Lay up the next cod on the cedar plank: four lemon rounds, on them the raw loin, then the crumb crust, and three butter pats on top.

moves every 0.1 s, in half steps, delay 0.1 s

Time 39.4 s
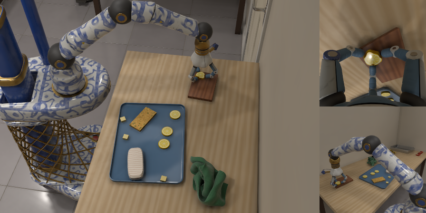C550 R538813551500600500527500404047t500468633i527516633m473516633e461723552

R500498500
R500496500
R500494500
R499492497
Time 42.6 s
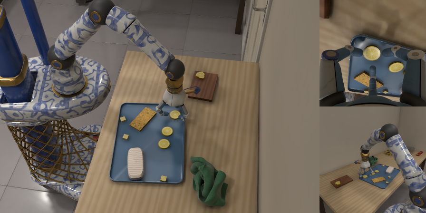C550 R509811499500600500469500405049t500467633i528516633m471517633e446709534

R499460502500518500500
R499464502500524500500
R501476503500530500500
R499494502500532500500
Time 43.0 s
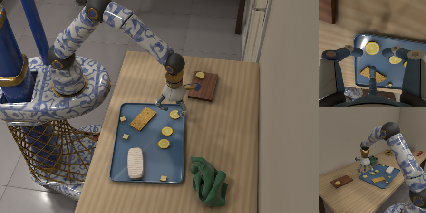C550 R508803499500600500454500411049t500467633i528516633m471517633e444707536

R499516502500532500500
R499530502500528500500
R501536503500522500500
R500532500501516498500
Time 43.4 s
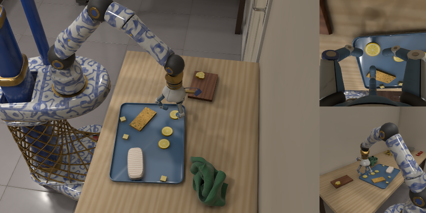C550 R508808500500600500437500422049t500467633i528516633m471517633e446708537

R498520499
hold
hold
hold
R503506499499500502500
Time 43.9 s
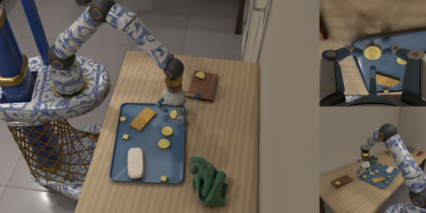C550 R508811500501600500434501425049t500467633i528516633m471517633e447709537

R503514499
R503520499
R500520500
R500516500
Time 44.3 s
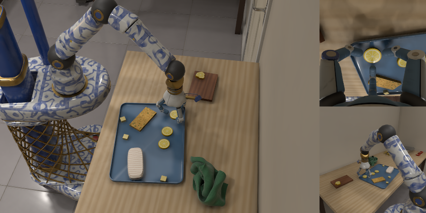C550 R509815499500600500434500425049t500467633i528516633m471517633e449711537

R500512500
R500508500
hold
Rm500500501
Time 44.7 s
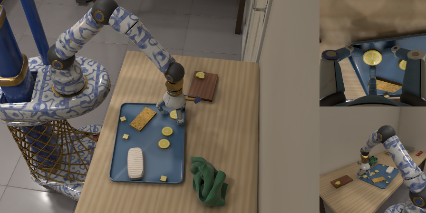C550 R509816499500600500434500424049t500468633i528516632m472516632e449711536

hold
R500504500i501501501m500500501
Rt500502500i498499501m503498501
R500506500t500508500i493496500m508495500
Rt500502500i497498499m503498499
R500508500t500508497i489494495m511494495
